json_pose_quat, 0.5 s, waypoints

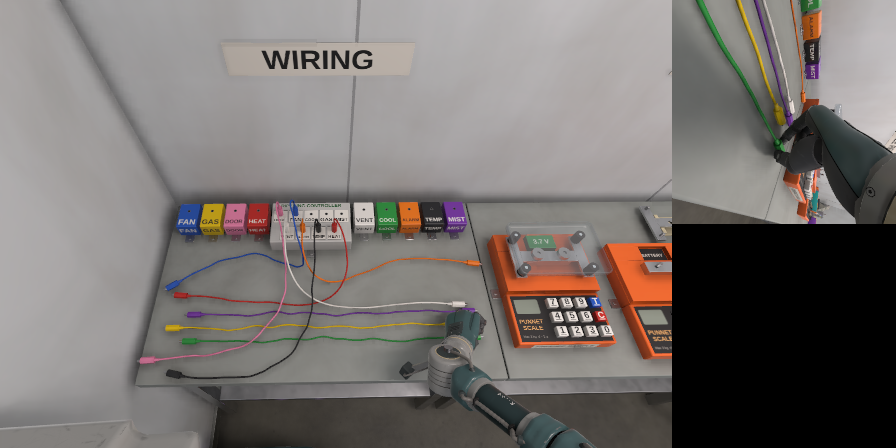R 380 -509 14, 1 -67 -74, 100 1 0, 1, tips 15 36 124, 16 59 126, 7 44 70, -10 40 62, -21 39 56. Base. Camera 114 -176 910, 54 -2 -84, -2 -100 1
{"arm": {"position": [0.380, -0.509, 0.014], "rotation": [0.255, 0.656, 0.665, -0.251], "gripper": 0.001, "thumb": [0.015, 0.036, 0.124], "index": [0.016, 0.059, 0.126], "middle": [0.007, 0.044, 0.070], "ring": [-0.010, 0.040, 0.062], "little": [-0.021, 0.039, 0.056]}, "base": [0.000, 0.000, 0.000]}

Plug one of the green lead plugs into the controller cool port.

{"arm": {"position": [0.380, -0.490, 0.041], "rotation": [0.249, 0.657, 0.667, -0.249], "gripper": 0.000, "thumb": [0.017, 0.056, 0.116], "index": [0.020, 0.038, 0.117], "middle": [0.007, 0.044, 0.064], "ring": [-0.010, 0.041, 0.057], "little": [-0.021, 0.040, 0.052]}}
